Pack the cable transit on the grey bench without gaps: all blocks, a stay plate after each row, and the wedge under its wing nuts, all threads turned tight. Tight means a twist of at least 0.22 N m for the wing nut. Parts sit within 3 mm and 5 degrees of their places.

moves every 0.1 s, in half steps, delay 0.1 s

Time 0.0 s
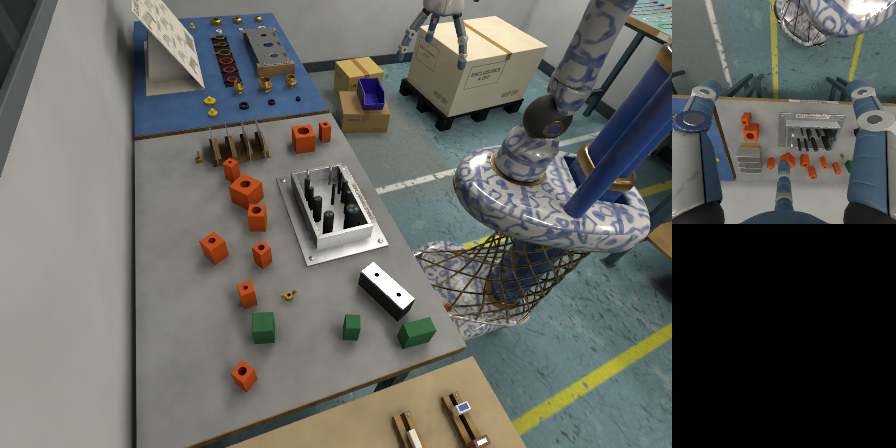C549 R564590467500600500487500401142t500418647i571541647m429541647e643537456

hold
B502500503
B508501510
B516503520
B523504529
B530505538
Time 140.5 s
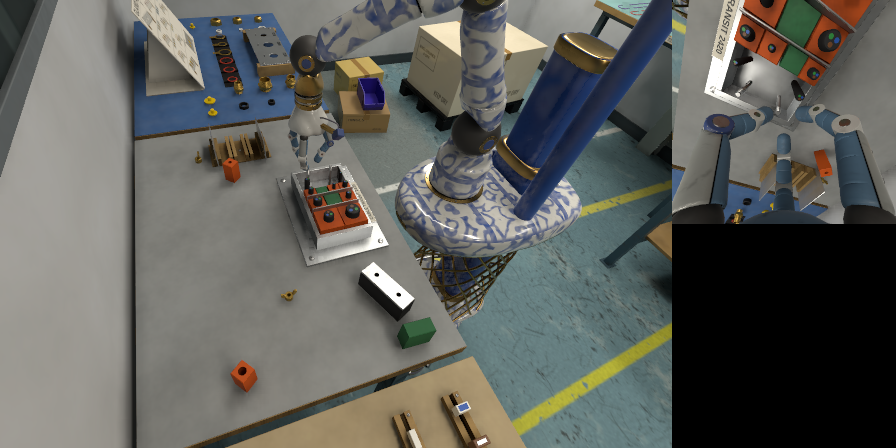C549 R493643428501600496405500468031t500478646i520512646m478513647e563543427

R436500583503500502500t500499500i500499500m501500500
R434500582t500503499i495497498m505497498
R434502582t500501500i499500500m502499500
R434502582503500502500i497499499m503498499
R435500581t500504499i495497498m506497498
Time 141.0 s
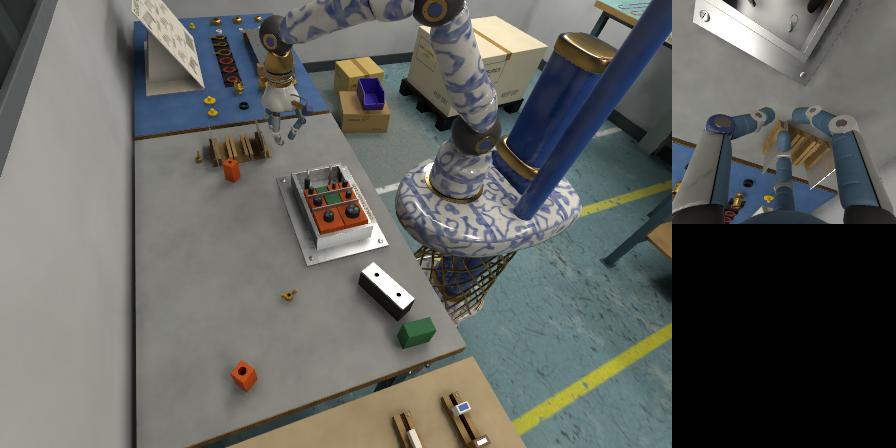C549 R477643448501600497405500468025t500479646i517510646m482511646e547551431

R435502581t500500501i501500501m500500501
R436506579503500502500t500502500i498499500m502499500
R446512568t500498501i503502502m497501502
R459518550m498501501
R478520527
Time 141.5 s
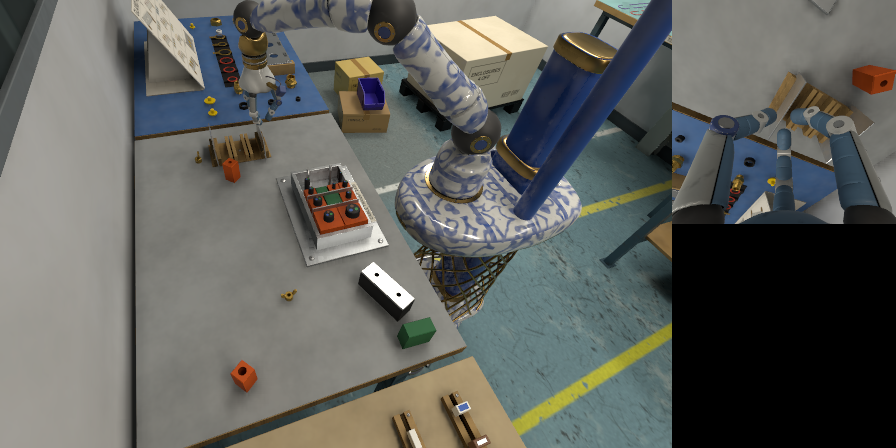C549 R458644471501600499405501467020t500482646i515509646m485509646e531565440

R493518508
R499512497
R499508497
R500504500
hold
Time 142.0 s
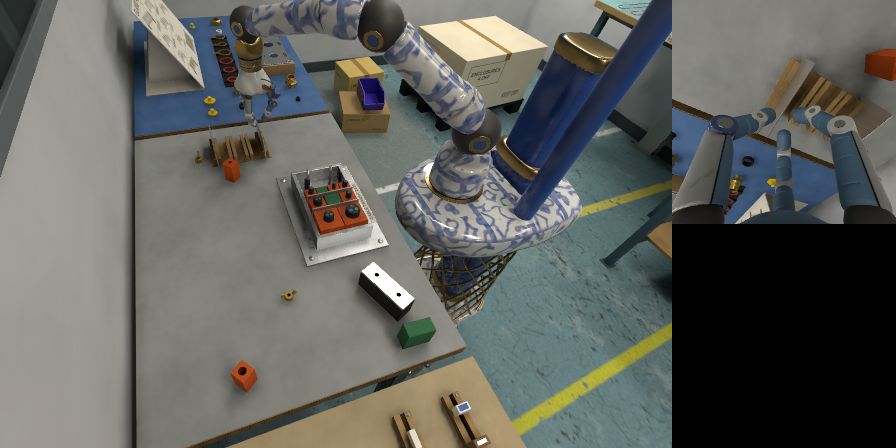C549 R455648474500600500405500467023t500480646i517510647m483510647e528569443

hold
R500516500
R498532499t500503500i498498500m503498500
R498536499t500505500i496497500m505497500
R500526500
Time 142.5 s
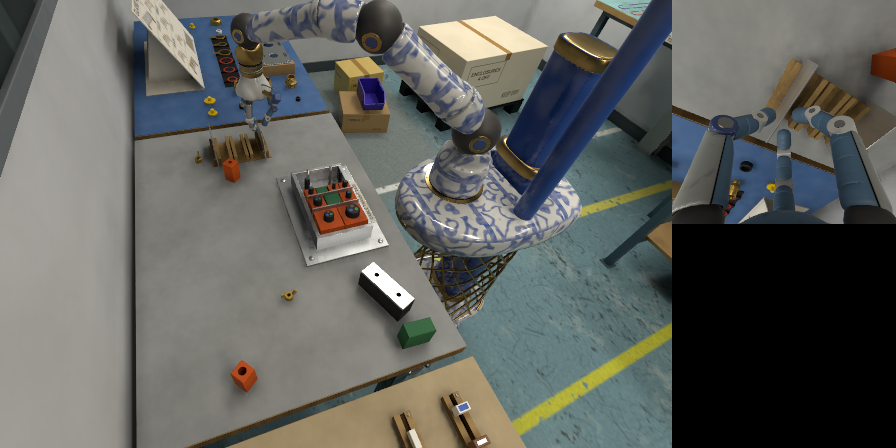C549 R455652474500600500405500467023t500481647i517510647m483510647e527570443

R500514500t500505500i495497500m505497500
Rt500505500i495498500m505497500
Rt500505500i495498500m505497500
Rt500505500i495497500m505497500
Rt500501500i495497500m506497500
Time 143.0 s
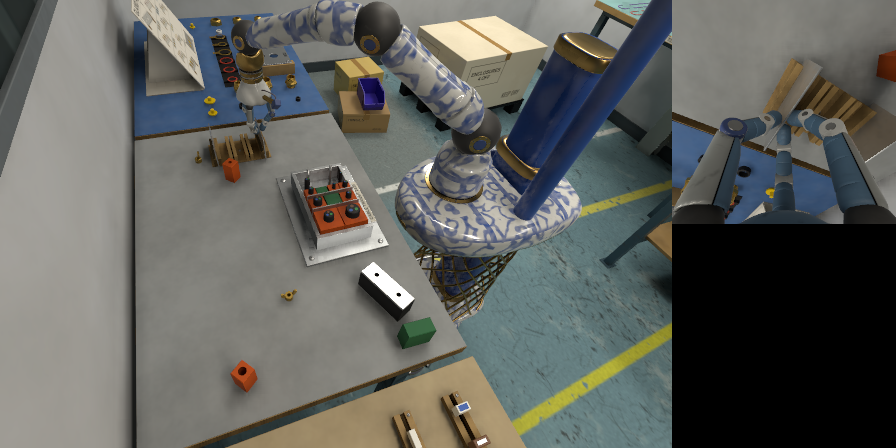C549 R455655474500600500405500467007t500488647i510506647m490506647e526571443

Ri497498500m506497499
Rt500506497i494496496m507495495
Rt500512494i488493491m511492491
Rt500515492i484491488m516490488
Rm515491489
R500496500m515490489
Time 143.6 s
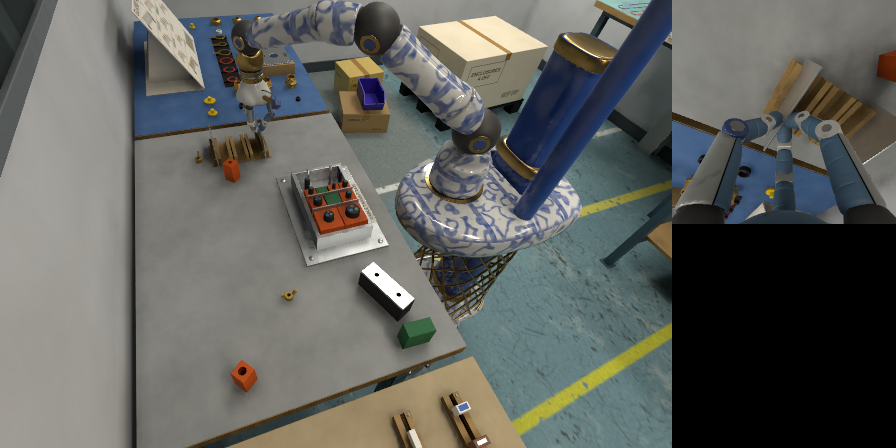C549 R455655474500600500405500467000t500490646i506504646m495504646e526571443

R500480500i485491490
R500460500
R500432500
R502412497500496500500
R514408483500476500500
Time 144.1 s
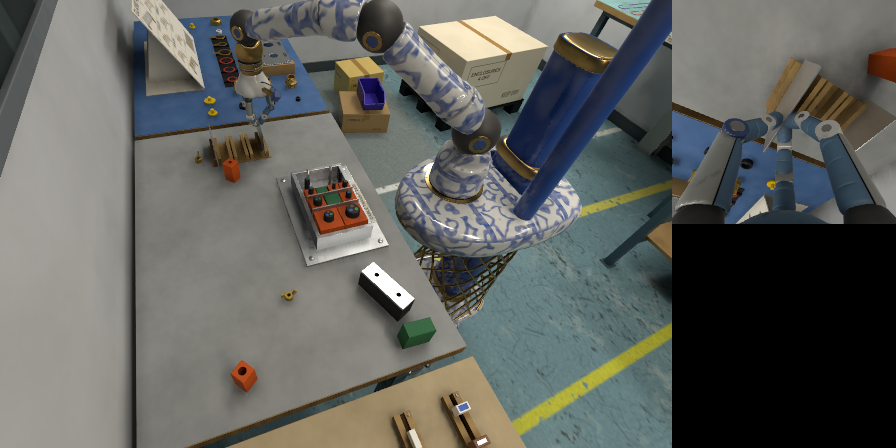C549 R455647474500600500405500467000t500491646i506504646m495504646e528569443

R528420465502454501500
R545444443502442501500
R560468424501438498500
R568484414501438498500
R570494411503438499500
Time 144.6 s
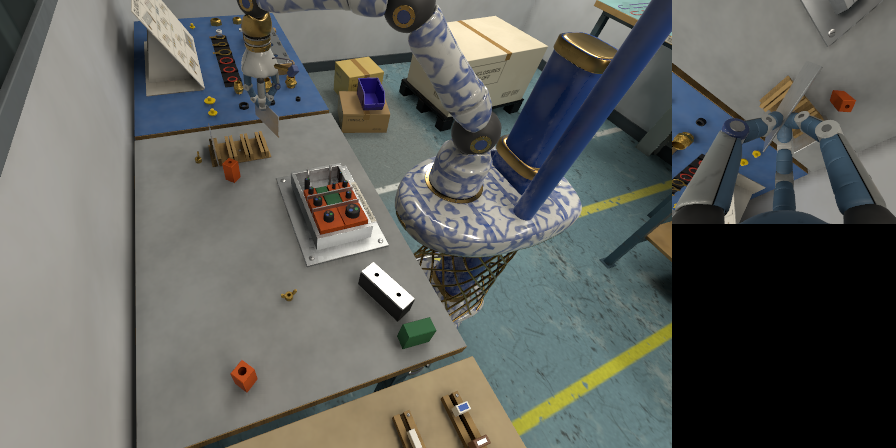C549 R462630465499600501422499437000t500491646i506504646m495504646e541556438

R570498411503436499500
R569498412502436497500
R568498414502438497500
R569498412502438497500
R570498411501438498500
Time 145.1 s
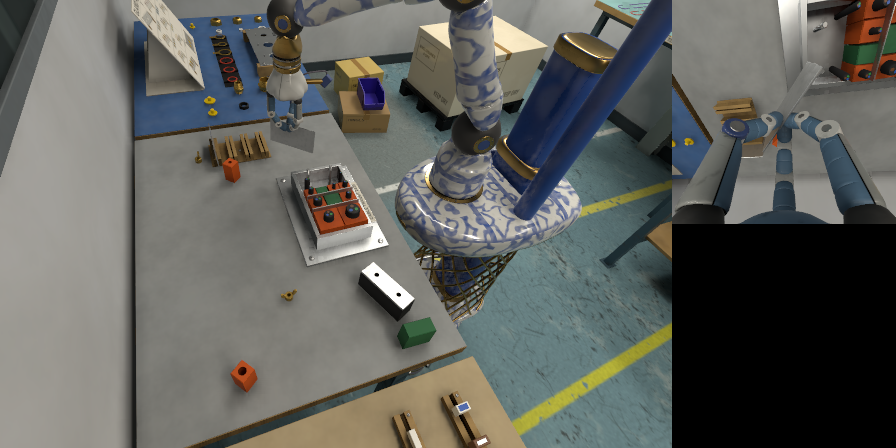C549 R483630439498600503476502403000t500491646i506504646m495504646e561544432

R568500414502440497500
R560502424502446497500
R549504436501454498500
R531510460499472497500
R513514484499488497500
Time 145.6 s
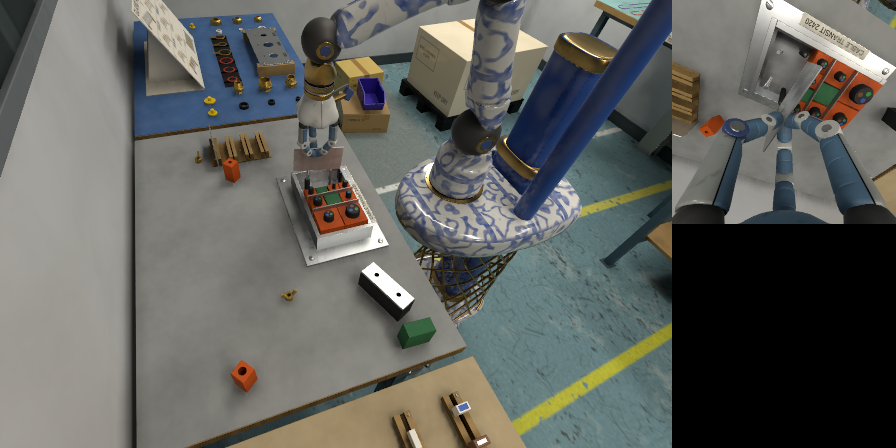C549 R500630418497600504528505404000t500491646i506504646m495504646e575539431

R502514497
R500508500
R500502500
R499500502500500500500
hold
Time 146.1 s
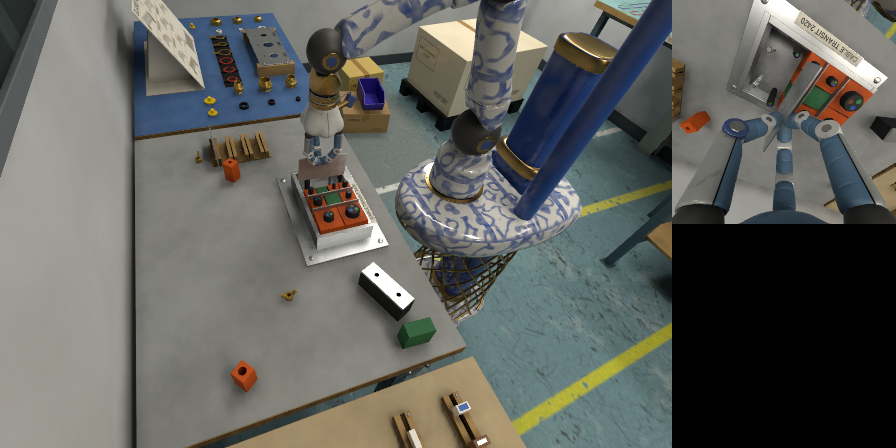C549 R501633416498600503533504406000t500491646i506504646m495504646e575539430

hold
R508506502501498507500
R517516507500498516500
R521520507499498518500
R515520506496500516500
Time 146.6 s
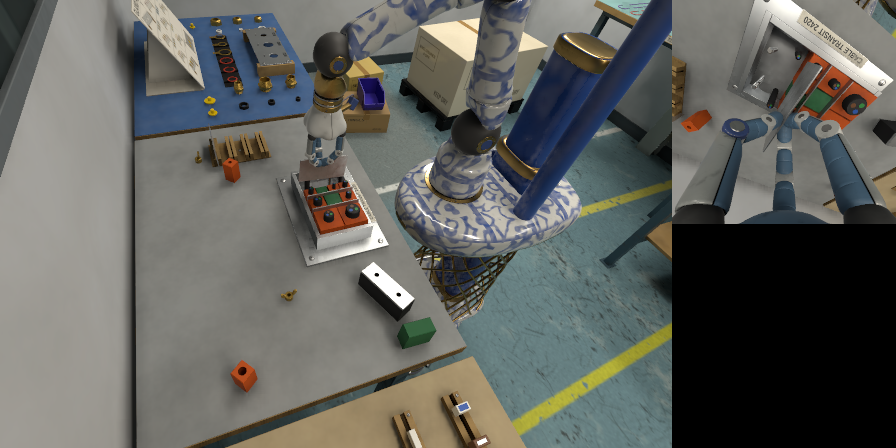C549 R503635417492600504534506406000t500491646i506504646m495504646e579538431

R510522503497500510500
R505524503
R502522501499500502500
R500518500
R504510500500500500500
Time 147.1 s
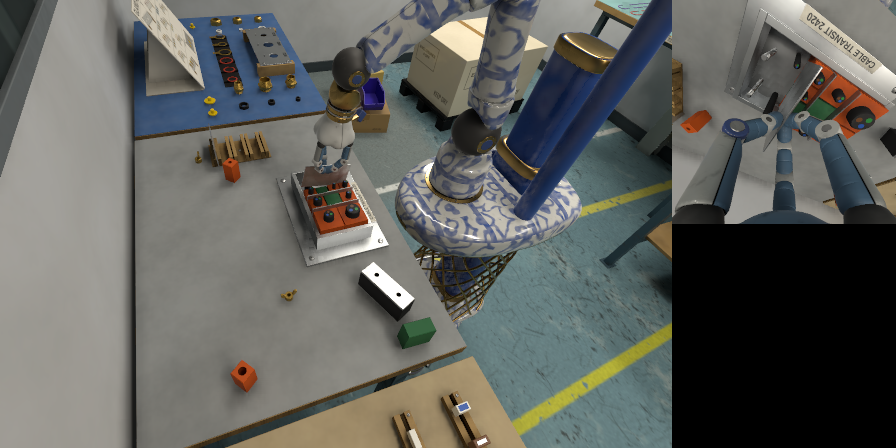C549 R505641418485599502533507406000t500491646i506504646m495504646e582538432

R508506502501500498500
R503506502501500494500
R497508501503500490500
R492512498505500487500
R491512495505500487500
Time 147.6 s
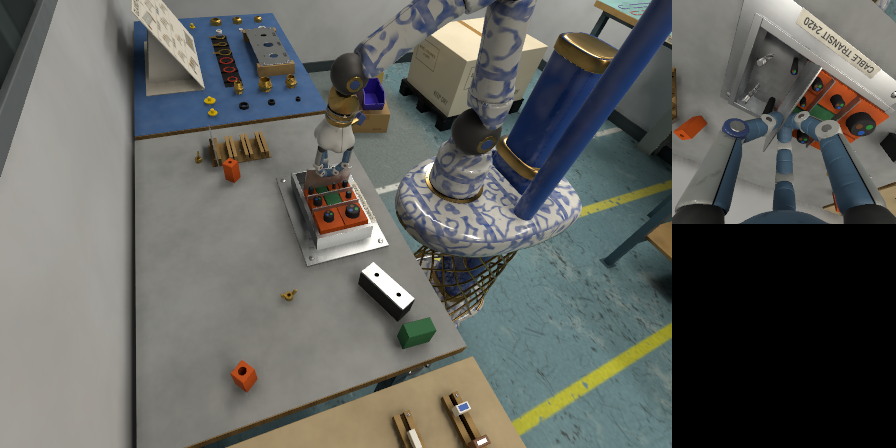C549 R506644418488599503534506406000t500491646i506504646m495504646e579538431

R491514495503500490500
R492518498502500492500
R496518500
R498516499
R500512500
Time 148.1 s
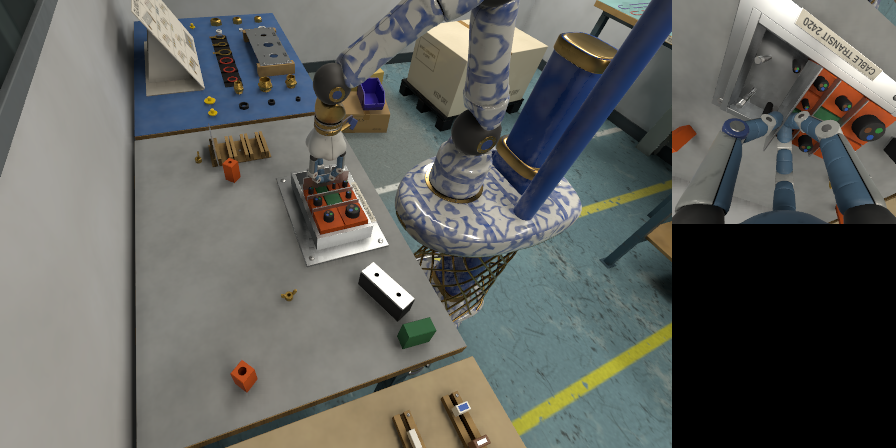C549 R504649417497600505534506406000t500491646i506504646m495504646e571540429

R498506499
hold
hold
Rt500510495i489493493m512493492
Rt500503499i496498498m504497498
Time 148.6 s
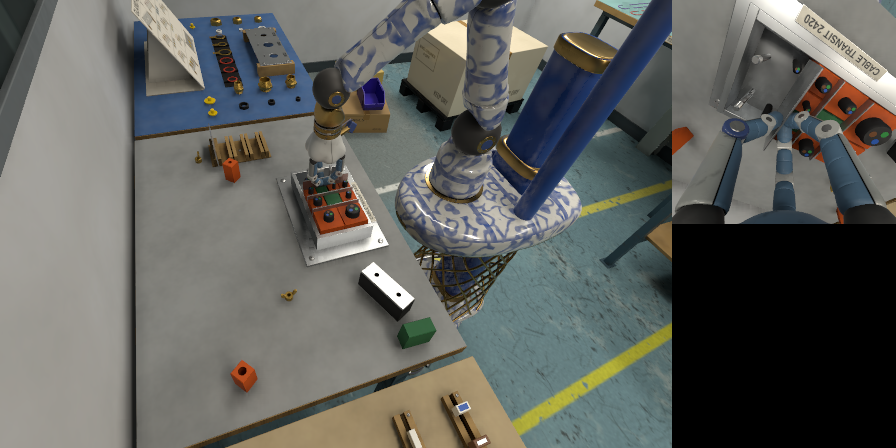C549 R504650417497600505534506406000t500491646i506504646m495504646e569541429

R500498500t500499500i501500500m499500500
Rt500499500i501501500m499501500
R500496500t500499499i501501499m498501499
R500494500t500498499i502501499m498501499
R500486500t500496500i505502500m494503500
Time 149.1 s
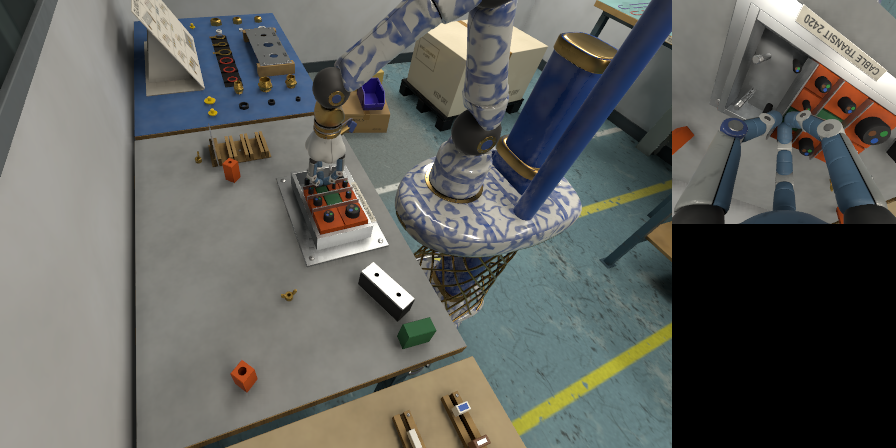C549 R504650417497600505534506406004t500489646i508505646m493505646e570541429

R500476500i505502501
R500468500i504502501
R500468500
R500480500
hold
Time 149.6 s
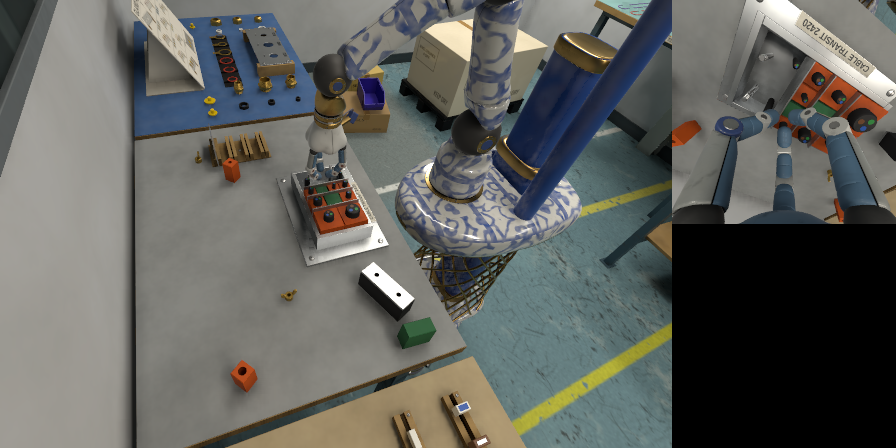C549 R504643417496600505534506406014t500485647i513507647m487508646e573540429

hold
hold
R483500506500494500500
R461500513498486499500t500497500i503501500m497501500
R436500521499478497500t500492500i507504500m493504500
R418500528499472497500t500486500i512507500m488506500e436522492
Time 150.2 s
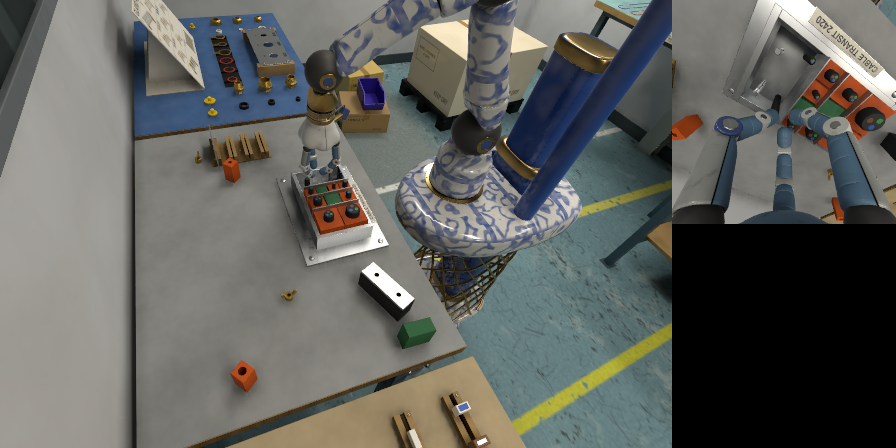C549 R498643419497600504541505409017t500484647i514508647m486508646e570541429

R407500531499468497500t500484500i515509500m485508500
R403502531498464499500t500488500i511507500
R402502533498464499500m493504500
R402500533498466499500
R400500532498466499500
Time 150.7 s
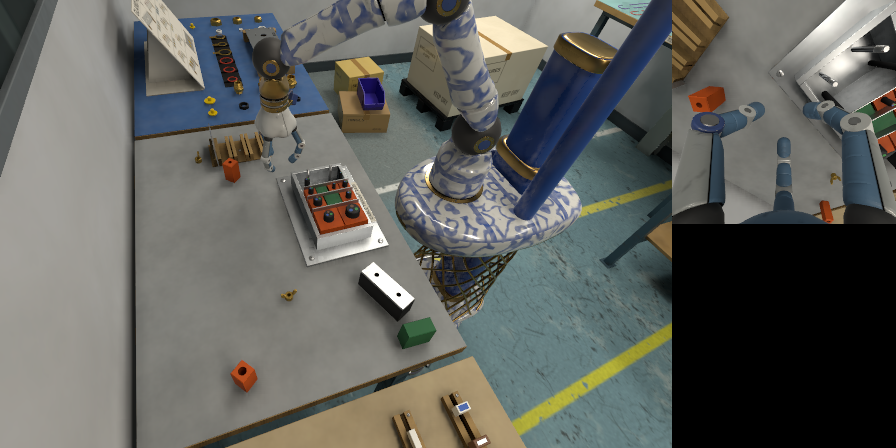C549 R473643427499600502566502425051t500466647i529517647m471517646e550549429

R400502532497464501500
R401506534499464502500
R405514532499466502500
R425526525497470501500
R450534516497476501500
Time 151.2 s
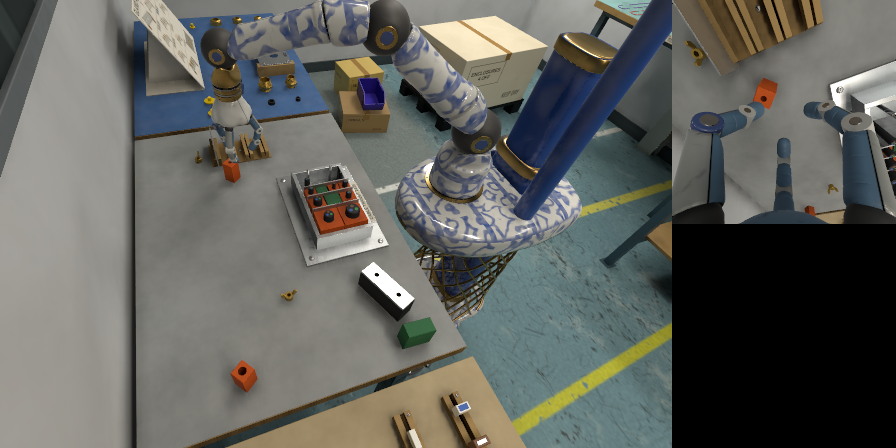C549 R447645435500600501587500450052t500466647i529517647m470517647e529567435

R475530509
R490522501
R498514499
R501508498
hold
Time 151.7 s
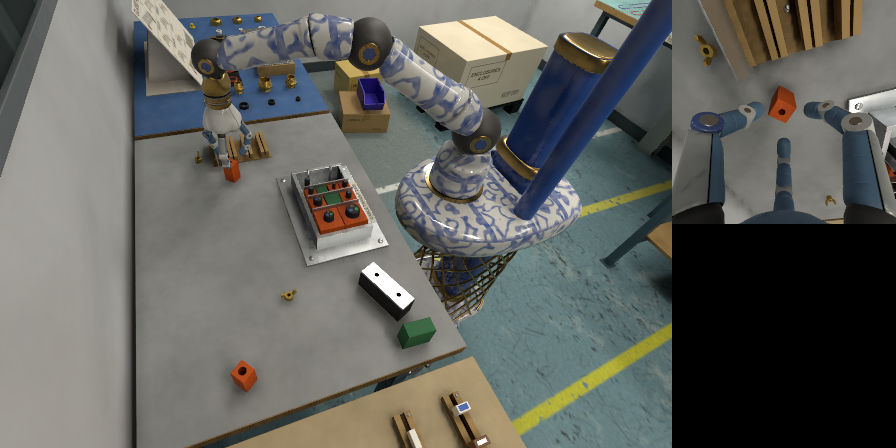C549 R443651437500600500590500457052t500466647i529517647m470517647e522576437

hold
hold
R498518499500498500500
R497534501t500503500i498498500m502499500
R497536501t500505500i496497500m504498500
R500526500t500505500
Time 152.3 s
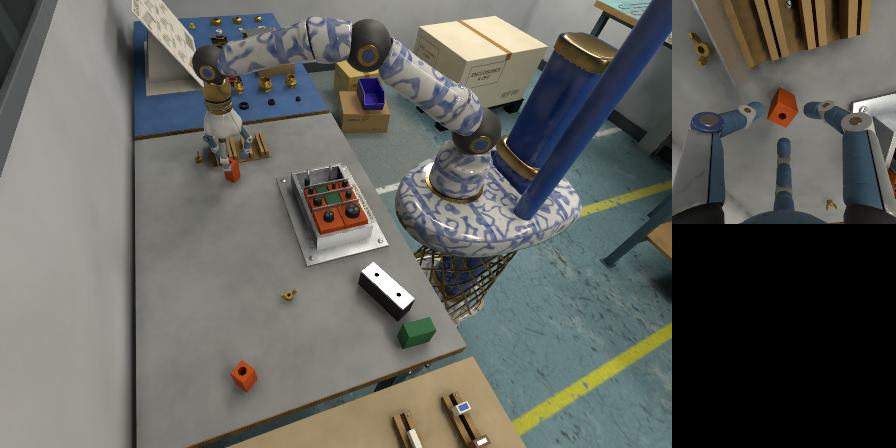C549 R442655436500600500590500457052t500466647i529517647m471517647e522577437

R501514498t500505500i496498500m504498500
Rt500505500i496498500m504498500
R500500500t500505500i496498500m504498500
Rt500505500i496498500m504498500
Rt500505500i496498500m504498500
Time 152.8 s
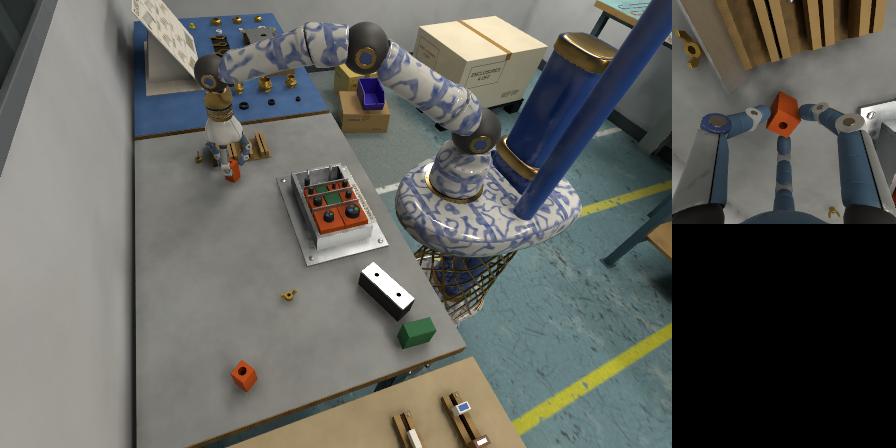C549 R442659436500600500590500457038t500474647i524514647m476514647e521578437

Rt500505500i496497500m504498500
Rt500500499i499500500m502499500
Rt500503498i495497498m504497498
Rt500506497i491495496m508495496
hold
